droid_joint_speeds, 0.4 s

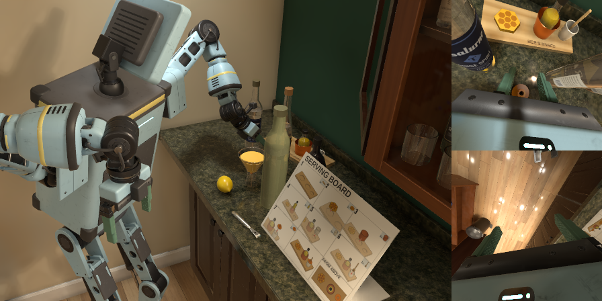R joints 4 132 27 111 132 -85 34, 366 -338 1241, 0 0 -100, 0 100 0, 110. L joints 19 118 -51 134 22 -50 -43, 296 575 967, 44 49 -76, 83 -55 12, 45. Torso joints 490. Base. Camera 895 -930 1891, -39 76 -52, 89 46 2

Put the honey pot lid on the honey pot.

[0.00, 0.00, 0.00, 0.00, 0.00, 0.00, 0.00, 0.00, 0.04, 0.09, -0.26, -0.03, -0.57, 0.52, -0.14, 0.53, 0.000, 0.000, 0.000, 0.000]
